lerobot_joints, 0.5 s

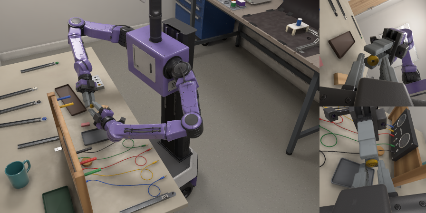R joints 106 47 71 121 -90 -22 -21, 479 32 175, 32 80 -50, 83 1 55, 21. L joints 63 60 102 105 7 -54 -31, 477 61 176, -1 -100 2, -55 2 84, 32. Torso joints 679. Base. Camera 962 1199 1169, -47 -61 -64, -79 62 0
{"right_j1.pos": 105.9, "right_j2.pos": 46.7, "right_j3.pos": 71.0, "right_j4.pos": 121.3, "right_j5.pos": -90.2, "right_j6.pos": -21.7, "right_j7.pos": -21.5, "right_grip.pos": 22, "left_j1.pos": 62.8, "left_j2.pos": 60.0, "left_j3.pos": 102.3, "left_j4.pos": 105.4, "left_j5.pos": 7.4, "left_j6.pos": -53.7, "left_j7.pos": -30.7, "left_grip.pos": 34, "t1.pos": 679.2, "forward.pos": 0.0, "left.pos": 0.0, "turn_left.pos": 0.0}

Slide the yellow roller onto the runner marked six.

{"right_j1.pos": 105.9, "right_j2.pos": 46.7, "right_j3.pos": 71.0, "right_j4.pos": 121.3, "right_j5.pos": -90.1, "right_j6.pos": -21.7, "right_j7.pos": -21.5, "right_grip.pos": 13, "left_j1.pos": 63.0, "left_j2.pos": 59.5, "left_j3.pos": 102.2, "left_j4.pos": 105.4, "left_j5.pos": 7.1, "left_j6.pos": -53.0, "left_j7.pos": -30.8, "left_grip.pos": 34, "t1.pos": 679.2, "forward.pos": 0.0, "left.pos": 0.0, "turn_left.pos": 0.0}
